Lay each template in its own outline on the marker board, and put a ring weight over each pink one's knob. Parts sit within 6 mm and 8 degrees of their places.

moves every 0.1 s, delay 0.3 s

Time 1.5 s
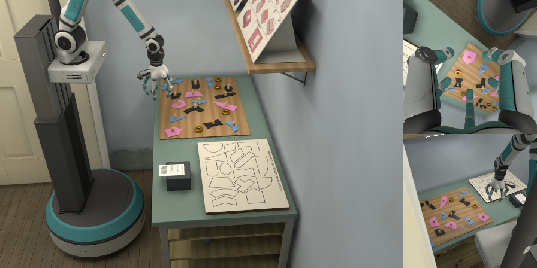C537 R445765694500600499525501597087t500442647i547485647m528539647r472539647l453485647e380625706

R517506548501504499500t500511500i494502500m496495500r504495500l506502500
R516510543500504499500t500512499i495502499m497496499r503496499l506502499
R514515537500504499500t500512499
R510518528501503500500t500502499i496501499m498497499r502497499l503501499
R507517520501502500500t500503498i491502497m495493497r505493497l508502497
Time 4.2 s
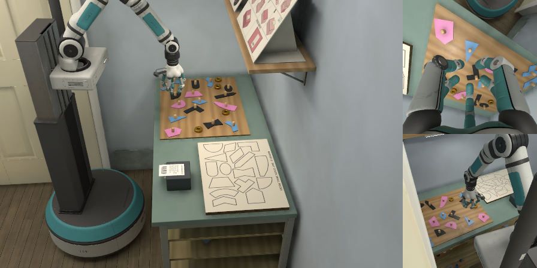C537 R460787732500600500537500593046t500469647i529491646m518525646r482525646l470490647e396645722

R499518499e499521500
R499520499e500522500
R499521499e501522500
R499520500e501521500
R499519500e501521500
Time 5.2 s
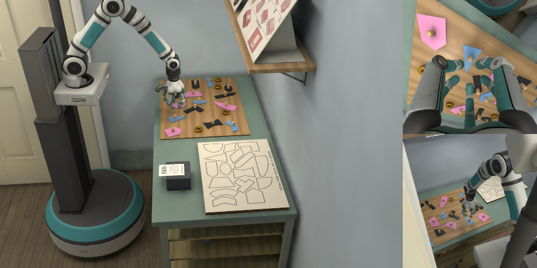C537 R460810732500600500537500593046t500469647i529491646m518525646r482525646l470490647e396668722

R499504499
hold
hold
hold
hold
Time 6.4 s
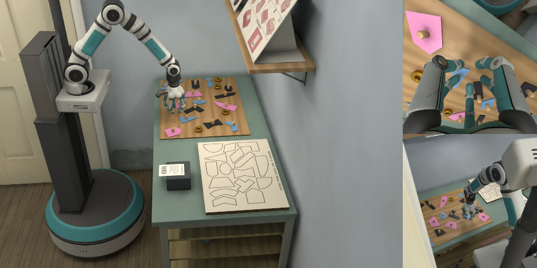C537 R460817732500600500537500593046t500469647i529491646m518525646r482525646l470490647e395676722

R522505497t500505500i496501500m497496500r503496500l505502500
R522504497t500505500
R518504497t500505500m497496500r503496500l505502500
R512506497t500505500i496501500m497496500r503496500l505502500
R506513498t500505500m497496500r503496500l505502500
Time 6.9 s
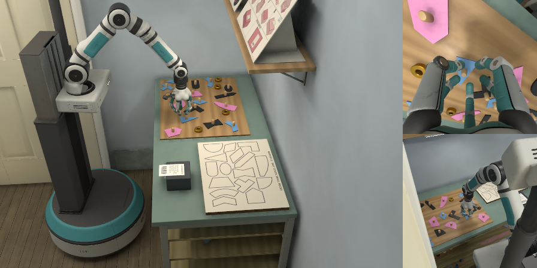C537 R471820731500600500537500593041t500472647i528491646m517523647r483523647l473491647e402681722

R502520499t500505500i496501501m497496500r503496500l505501500
R500517500t500505500i496501501m497496500r503496500l505501500
R499510500t500505500i496502500m497496500r503496500l505501500
R498504499t500505500i494502500m497496500r503496500l505502500
R498501499t500505500i494502500m497496500r503496500l506502500
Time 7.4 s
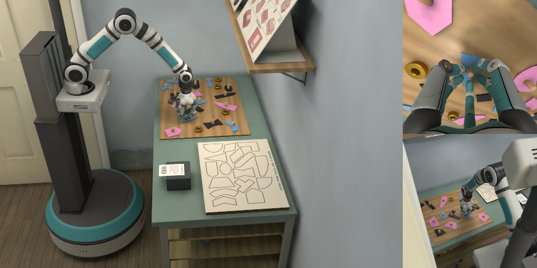C537 R476827730500600500537500593027t500479647i523492647m513517647r487517647l480494647e408688722

Rt500505500i495502500m497496500r503496500l506502500
Rt500505500i494502500m497496500r503496500l506502500
Rt500500499i494502499m499499499r504495499l506502499
Rt500502499i498501499m498498499r502498499l503501499
R499498499t500514492i482506488m488484488r511485489l519506488
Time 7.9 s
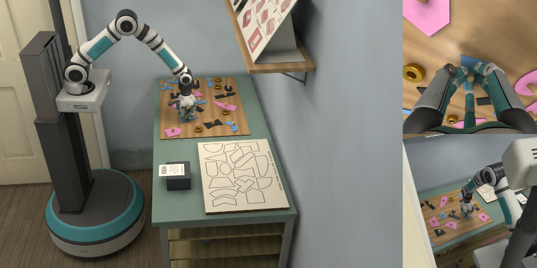C537 R475829730500600500537500593014t500486647i516495647m509513647r491512647l487496647e409689722

R499490499t500524485i470510476m481473477r518475477l530510475
R500480499t500523485i469510476m481473476r518475476l531510474
R500471497500504500500t500519488i473509481m483476480r516478480l527508479
R500467493500509500500t500517489i476508483m485478482r514480483l524507482
R500468488500515500500t500516490i478507485m486479484r513482485l522507484
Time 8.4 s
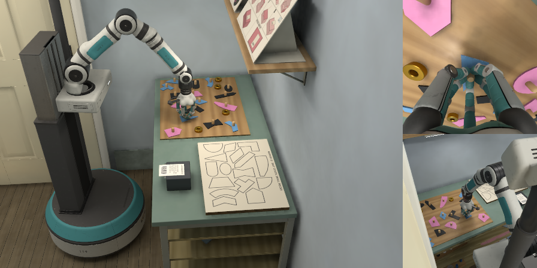C537 R475826730500600500537500593010t500488646i514496646m508512647r493510646l490497647e408688722

R500472485500520500500t500515491i479507486m487480485r513483486l521507485
R501479482500522500500m487481486r512484487l520506486
R501485479500523501500t500514492i480507487m488481486
R501492477500524501500i481506488m488482487l519506487
R502496477500524500500t500513492r511485488
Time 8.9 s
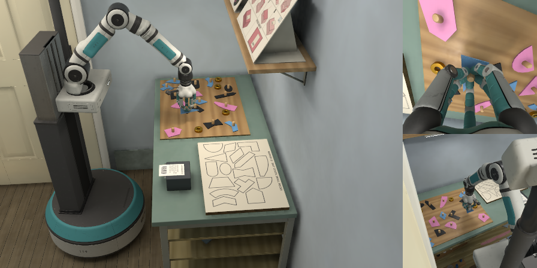C537 R476811725500600500559500581010t500488646i514496647m508512647r493510646l489497647e401680719

R502499477500523499500
R501499477500523500500i482506488m489482487
R501499477500524500500
R502499478500524500500t500513493
R501499477500523500500l518505488
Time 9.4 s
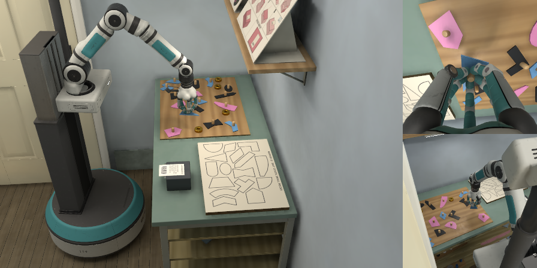C537 R477808714500600500588500548010t500488646i514496647m508512647r492510646l489497647e400679714

R501499477499523500500
R501499477499524500500
R501499478500524500500
R501499477500523499500
R501500477500523499500
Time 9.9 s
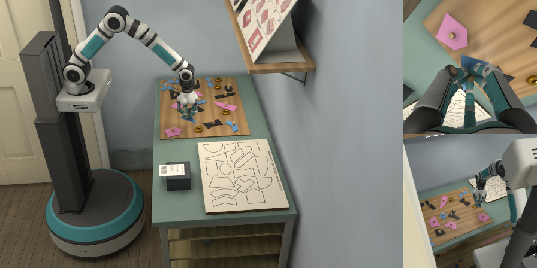C537 R479808702500600500600501505010t500488647i514495647m508512647r493510646l489496647e400680709

R501500478500523500500
R502499478500524500500
R502498477500524500500
R501499477500524500500
R501499478500523500500
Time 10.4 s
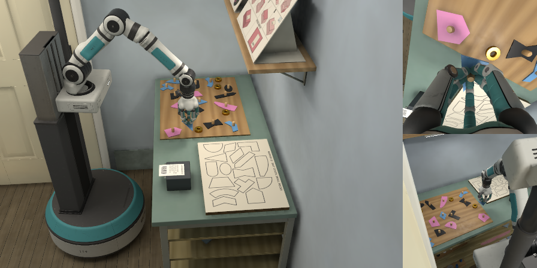C537 R480808690500600500593500462010t500488647i514495647m508512647r493510646l489496647e401681704

R501499478499523500500
R501499478499523500500
R502499477500524499500
R501499477500524499500
R501499477500523500500i482507489m490482488r511486489
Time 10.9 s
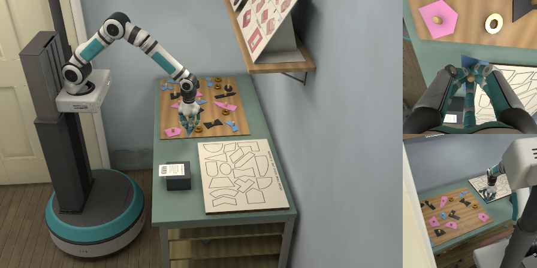C537 R481808678499600500567500426010t500488647i514495647m508512647r493510646l489496647e402683699

R502499478500523500500
R501500478500524500500
R501499478500524500500
R501499478499523500500
R501499478499523500500
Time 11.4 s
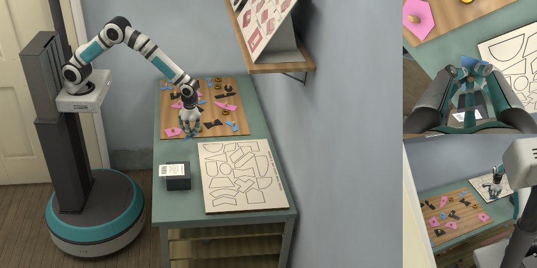C537 R482808666500600500529500404010t500488647i514495647m509512647r493510646l489496647e403686693

R501499478500523499500
R502499478500523499500
R502499478500524500500
R501499478500524500500
R501499479500523500500
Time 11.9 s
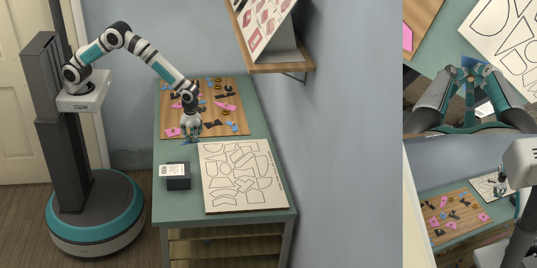C537 R483808654500600500485500401010t500488647i514495647m509512647r493510646l489496647e405689688

R501499481499522500500
R500499485499521500500
R500499488500517499500
R500499491500512499500
R500499496500506500500
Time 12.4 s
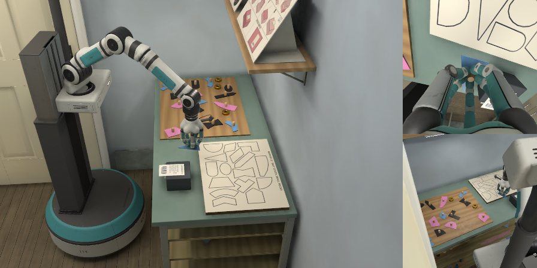C537 R485808643499600500445500416010t500488647i514495647m509512647r493510646l489496647e406694683

hold
hold
hold
Ri482508488
hold
R499499501
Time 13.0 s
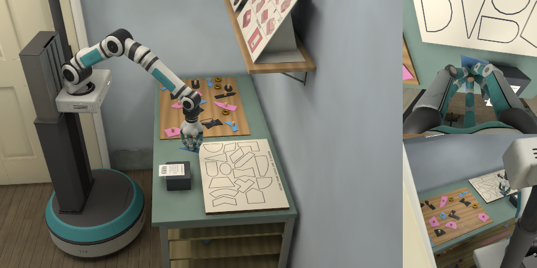C537 R485808640500600500433500426010t500488647i514495647m509512647r493510646l489496647e406695681

R499499502
hold
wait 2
B503498503
B512491510
B524483520
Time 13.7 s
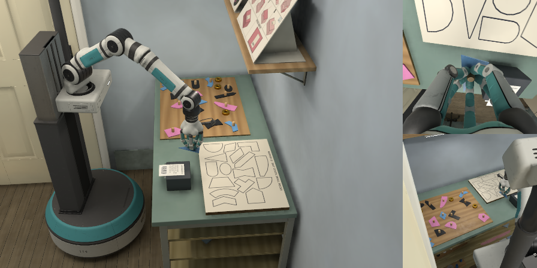C537 R485808640500600500433500426010t500488647i514496647m509512647r493510646l489496647e406695681

B534475528
B540472533
B540472533
B535476529
B525482521
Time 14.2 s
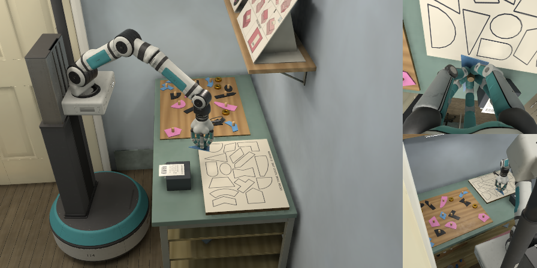C537 R500808642500600500438500421010t500488647i514496647m509512647r493510646l489496647e416695678

B512491511
hold
hold
hold
hold
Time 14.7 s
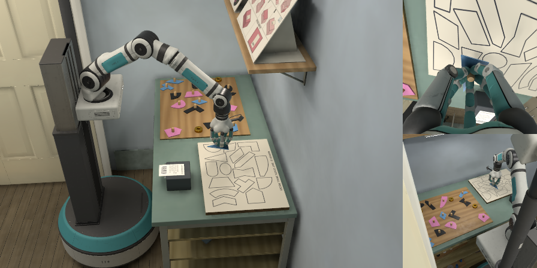C537 R519809645500600500445500417010t500488647i514496647m509512647r493510646l489496647e434695675

hold
hold
hold
hold
hold
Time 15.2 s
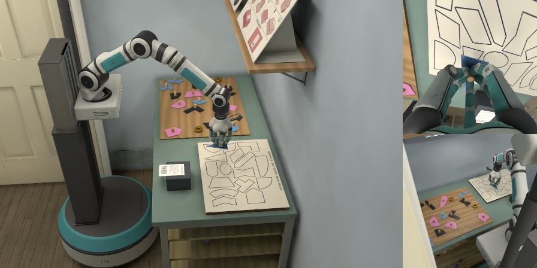C537 R518808646500600500444500417010t500488647i514496647m509512647r493510646l489496647e434695675

hold
R499505500
R498512500
R498519500
R498523500
R498526500500499500500
R498525500
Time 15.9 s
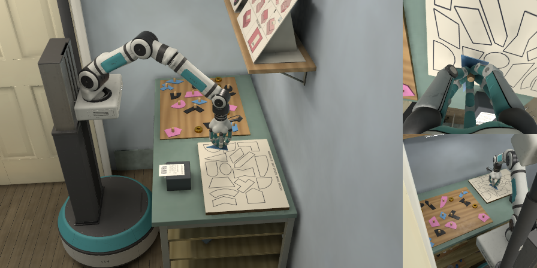C537 R518811646500600500444500417010t500488647i514496647m509512647r493510646l489496647e435696675

R498521500
R499515500t501510495i486506491m492486491r508490493l513504492
R499509500t500503498i495502497m497495497r503496497l505501497
R499504500t500499500i501500500m500501500r500501500l499500500
hold
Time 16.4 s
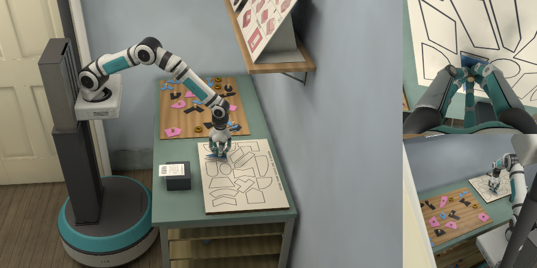C537 R517824646500600500445500416010t500488647i514496647m509512647r493510646l489496647e439702673

Rt500499500m501500500r500500499
Ri501500499m501500499r500500499l499500499
Rt500497499i503499499m502502499r498502499l497499499
Rt500493499i506498499m504505499r496506500l492497499
Rt500490499i509497500m505508499r494508500l490497500
Rt500492500i506498500m504505500
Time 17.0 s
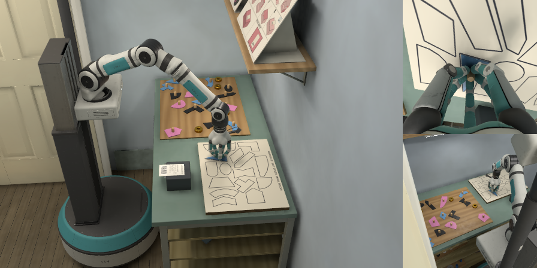C537 R517827646500600500445500416015t500485647i516495647m510514647r491512646l487496647e439704673

Ri503499500m502503500
hold
R499491500
R499483500
R499477500
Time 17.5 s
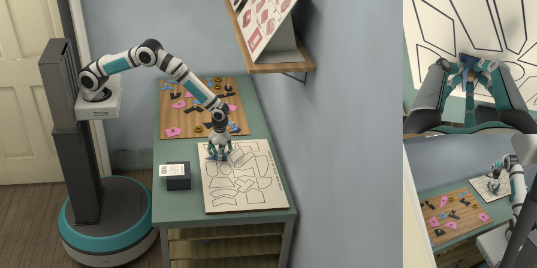C537 R517827646500600500445500416033t500475646i524492646m515520646r486520646l478493647e439704673

R499477501
R496480507500497500500
R493485514500493500500
R490491524500489500500
R486497532500486500500
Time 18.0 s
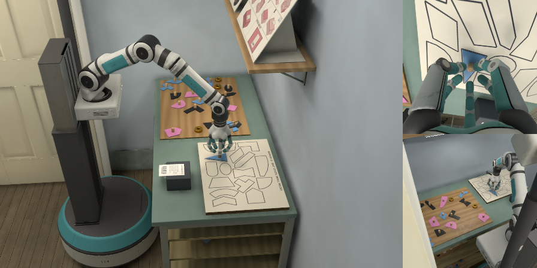C537 R517818646500600500446500416034t500475646i524492646m515520646r485520646l477493647e437699674

R481499541500483500500
R478499547500482500500
R477499551500482500500
R477499551501483500500
R477499551501483500500
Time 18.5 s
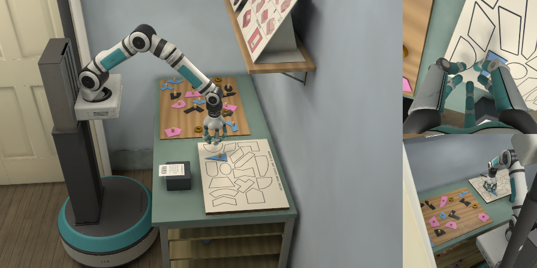C537 R510815662500600500468500405034t500475646i524492646m515520646r485520646l477493647e432690681

R476499551500482501500
R476499551500482501500
R477499551501482500500
R477499551501482500500
R477499551501482500500
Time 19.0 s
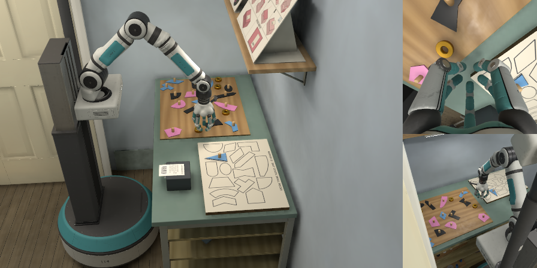C537 R498815690500600499501499400034t500475646i524492646m515520646r485520646l477493647e426681694

R477499550501482500500
R477499550500483500500
R476499550500483501500
R476499551501482501500
R477499550501482500500
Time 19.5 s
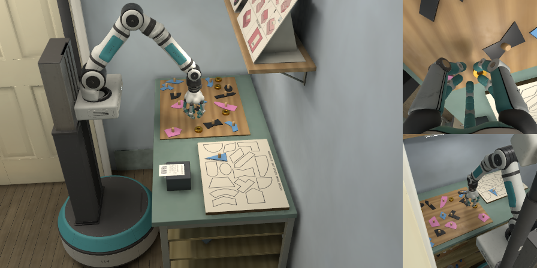C537 R486815718500600500534499406034t500475646i524492646m515520646r485520646l477493647e419676706

R477500550501482500500
R477499550501482500500
R477499550501482500500
R480499544501483500500
R483499536501484501500
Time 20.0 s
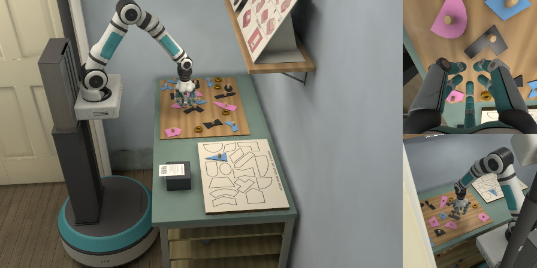C537 R473815746500600499563499422034t500475646i524492646m515520646r485520646l477493647e413674718

R487501526501487501500
R491503519500491500500
R495503510500495500500
hold
R499499499501500500500
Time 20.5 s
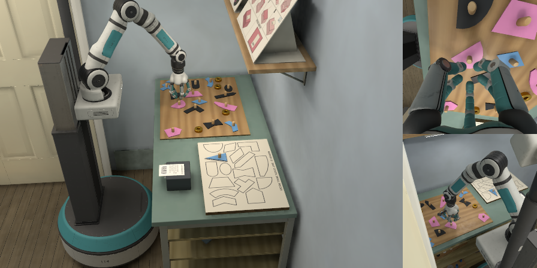C537 R464816766500600500582500443034t500475646i524492646m515520646r485520646l477493647e410675728

hold
hold
R500504499
R500510499
R499516498
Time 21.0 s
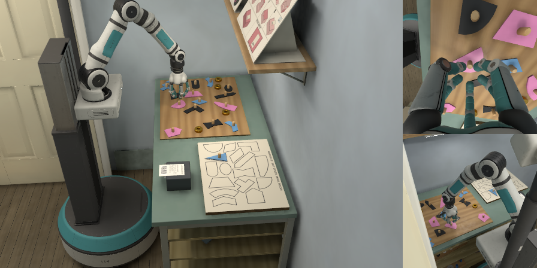C537 R463816768500600500584500445034t500475646i524492646m515520646r485520646l477493647e410676729

R499519498t500501500l502500500
R499519499t500504500i496501500m498497500r502497500l505501500
R499517499
R499511499t500504500m497497500r503497500l505502500
R499506499t500504500i496501500m497496500r503496500l505502500
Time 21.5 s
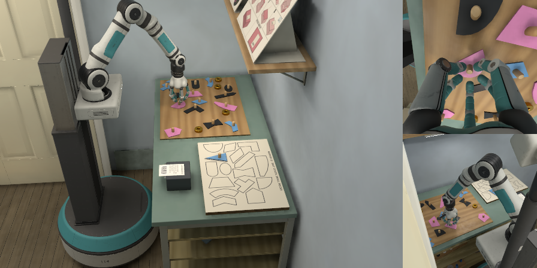C537 R464824768500600500584500445034t500476646i524492646m515520646r485520646l478493647e413679732

R499503499t500504500i496501500l505502500
Rt500504500i496501500m497496500r502496500l505502499
R499499499t500505500i496502500m497496500r503496500l506502499
Rt500504500i496502500m497496500r503496500l505502500
Rt500505500i496502500m497496500r503496500l505501500
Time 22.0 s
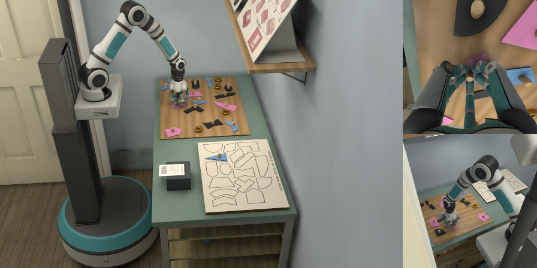C537 R464829768500600500584500445021t500482646i518494646m511515647r489515646l485495647e416682734

Rt500505500i499500500m500500499r503496500l500500499
Rt500504497i493502496m495493495r504494496l508503495
Rt500516489i476508483m484478483r514480483l525508482
R499495499t500526480i464512469m477468469r522470468l537512468
R499484499t500522484i469510475m480473475r519474475l532510474
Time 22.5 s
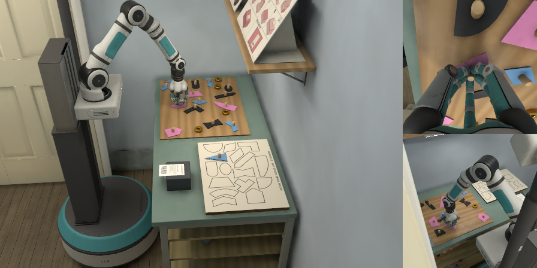C537 R464829768500600500584500445013t500487648i515495647m510514647r492511648l488496647e416682734

R501476496500501500500t500519487i473509480m483476479r516478480l528509479
R504472490500503500500t500516489i476508483m484479482r514481483l524508482
R507474482500505500500t500515491i477507485m486480484r513483485l523508484
R510479474500507500500t500514491i479507486m486481485r513484486l521507485
R514487466500508500500t500513492i480507487m487482486r512485487l520507486
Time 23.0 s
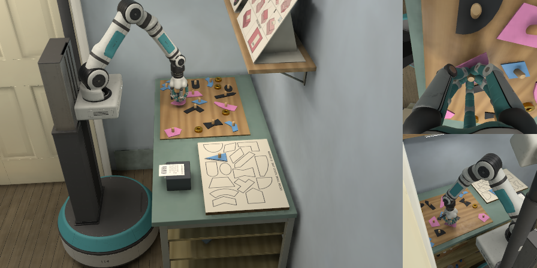C537 R464822767500600500583500444010t500488645i514496646m509512646r493510646l490497646e413679732

R518494459500509500500m487483487r512485488l520507487
R521498454500510500500t500512493i481506488m488484488l519507488
R521499452500510500500r511486489l519506488
R521499451499509499500i482506489
R521499452499509499500l518506488
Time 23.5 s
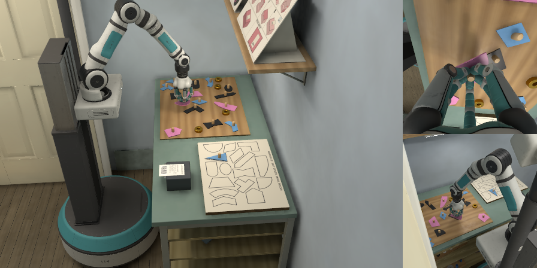C537 R472815750500600500574501433010t500488646i514495646m509512646r493510646l490497646e412674722

R520499452500510500500m489484489
R520499452500510500500t500512493r511487489
R521499452499509500500
R521499452499509500500
R521499452500510499500
